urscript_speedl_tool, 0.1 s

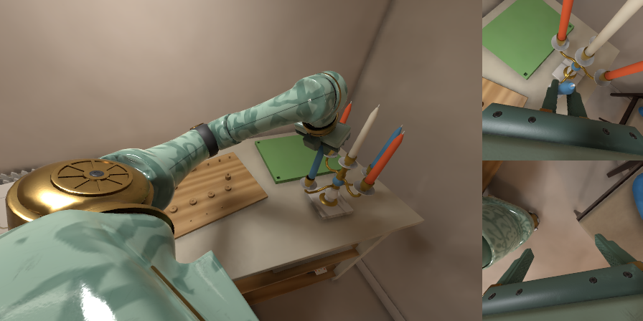R 441 619 -236, 0 100 0, 97 0 -25, 110. L 225 292 387, 43 82 37, 66 0 -75, 16. Base. Head 50 41. Camera 1390, 0 66 75, 100 0 0

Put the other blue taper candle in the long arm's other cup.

speedl(in_tool([0.000, 0.000, 0.000, 0.00, 0.00, 0.00]), a=5) # right
rq_move(0) # right
speedl(in_tool([-0.019, -0.005, 0.029, 0.00, 0.00, 0.00]), a=5) # left
rq_move(228) # left
set_base([0.000, 0.000, 0.00])
set_head([0.00, 0.00])
